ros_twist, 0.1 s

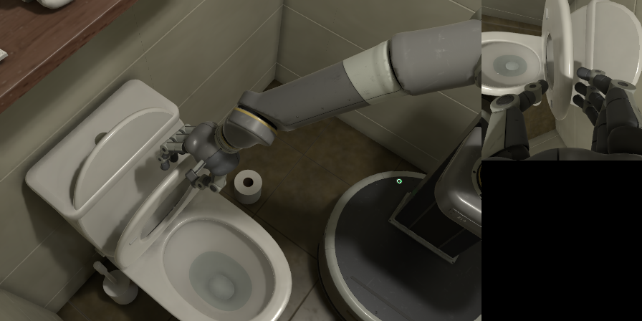R 429 -564 852, 27 -46 -84, -8 -89 46, 50, tips 0 -38 175, 30 35 178, 0 35 178, -30 35 178. Camera 713 -197 1765, -36 -28 -89, -62 79 1

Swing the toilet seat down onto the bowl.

twist: {linear: {x: 0.000, y: 0.223, z: -0.078}, angular: {x: -0.01, y: -0.10, z: 0.25}}
gripper: {position: 0.050}
thumb: {thumb_x: 0.000, thumb_y: 0.000, thumb_z: 0.000}
index: {index_x: 0.000, index_y: 0.000, index_z: 0.000}
middle: {middle_x: 0.000, middle_y: 0.000, middle_z: 0.000}
ring: {ring_x: 0.000, ring_y: 0.000, ring_z: 0.000}
